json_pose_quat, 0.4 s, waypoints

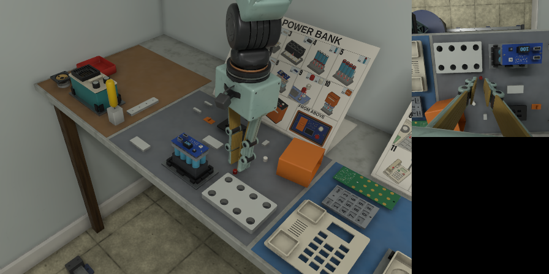R 635 -415 46, 0 0 -100, 98 -18 0, 22. Camera 261 115 643, 52 -57 -64, -73 -69 1
{"arm": {"position": [0.635, -0.415, 0.046], "rotation": [0.000, -0.767, -0.642, 0.001], "gripper": 0.022}}

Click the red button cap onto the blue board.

{"arm": {"position": [0.634, -0.416, 0.026]}}
